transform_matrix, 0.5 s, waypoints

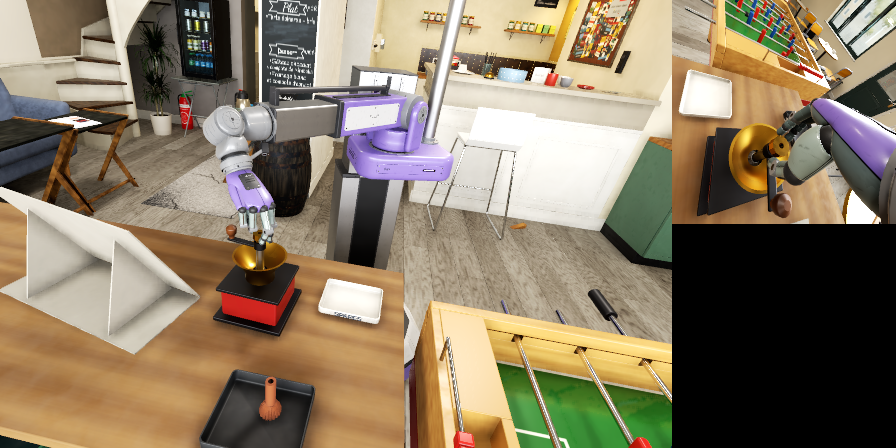R 555 -446 208, 0 0 -100, 84 54 0, 35, tips 15 22 122, 24 73 123, 7 72 122, -9 32 79, -18 32 70. Base. Camera 1230 -431 612, -85 19 -48, 16 98 10
matrix: -0.537 0.844 0.002 0.555 0.844 0.537 -0.004 -0.446 -0.005 0.000 -1.000 0.208; gripper: 0.035; thumb: 0.015 0.022 0.122; index: 0.024 0.073 0.123; middle: 0.007 0.072 0.122; ring: -0.009 0.032 0.079; little: -0.018 0.032 0.070
base: 0.000 0.000 0.000

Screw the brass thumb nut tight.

matrix: -0.532 0.847 0.000 0.554 0.847 0.532 0.003 -0.445 0.003 0.002 -1.000 0.208; gripper: 0.021; thumb: 0.015 0.031 0.122; index: 0.024 0.064 0.123; middle: 0.007 0.064 0.123; ring: -0.008 0.031 0.078; little: -0.018 0.032 0.071
